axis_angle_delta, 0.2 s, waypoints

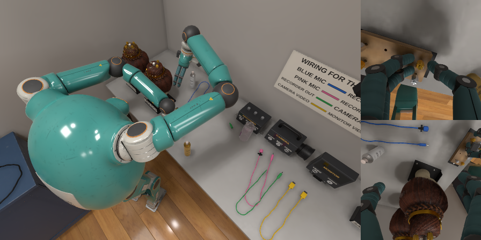R 496 -147 281, -1 20 -98, -100 -6 0, 122, tips 0 -70 145, 12 69 146, -12 70 146. L 287 -180 47, 2 -2 -100, -11 -99 2, 21, tips 0 19 146, 12 -18 147, -12 -18 147. Base. Camera -142 -478 948, 48 27 -84, 44 -90 -4

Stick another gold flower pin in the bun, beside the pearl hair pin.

right position: 0.0 0.0 0.0; gripper: 12.2; thumb: 0.0 0.1 0.0; index: 0.0 0.0 0.0; middle: 0.0 0.0 0.0
left position: 0.0 0.0 0.0; gripper: 0.9; thumb: 0.0 -0.6 0.0; index: 0.0 0.5 0.0; middle: 0.0 0.6 0.0
base: 0.0 0.0 0.0
